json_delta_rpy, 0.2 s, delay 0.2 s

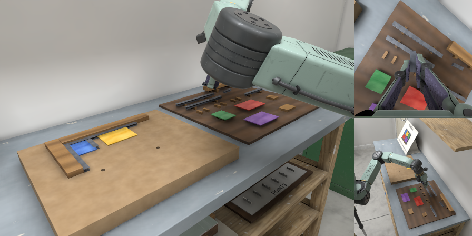R 742 3 95, 36 0 -93, 51 -83 20, 11. Base. Camera 174 593 313, 73 -57 -39, -62 -78 -3

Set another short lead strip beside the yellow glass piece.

{"arm": {"position": {"x": -9.0, "y": 47.2, "z": -0.4}, "rotation": {"roll": 3.8, "pitch": 0.7, "yaw": -4.6}, "grip": 0.00}}
